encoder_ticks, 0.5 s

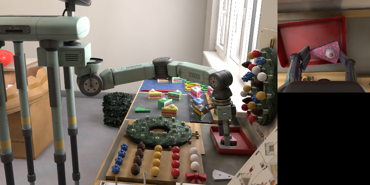R joints -17 99 90 80 89 86 128, 808 -247 44, 17 -3 -99, -20 -98 -1, 83. Torso joints 543. Base. Camera 412 -1306 553, 3 96 -29, 100 -3 1
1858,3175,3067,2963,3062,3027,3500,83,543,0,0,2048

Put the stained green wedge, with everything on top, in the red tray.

1856,3156,3084,2972,3079,3006,3493,77,543,0,0,2048
